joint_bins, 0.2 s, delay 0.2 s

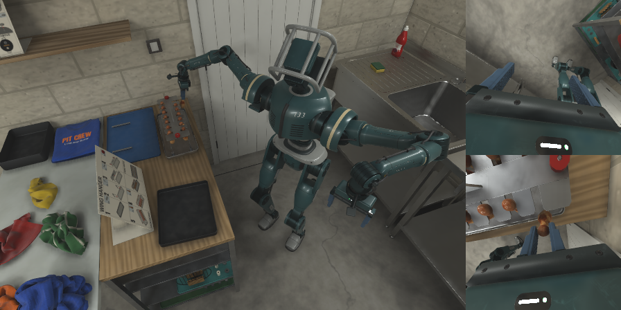R joints 59 116 -95 60 -52 59 -37, 104 -796 983, 19 -10 -98, -48 -87 0, 23. L joints -1 111 16 110 115 -95 24, 352 411 1171, 0 0 -100, 0 -100 0, 110. Torso joints 450. Base. Camera 932 482 1998, -47 -49 -73, -67 74 -6

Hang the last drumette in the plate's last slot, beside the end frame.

126 118 133 115 128 132 128 51 128 128 128 128 128 128 128 255 128 128 128 128
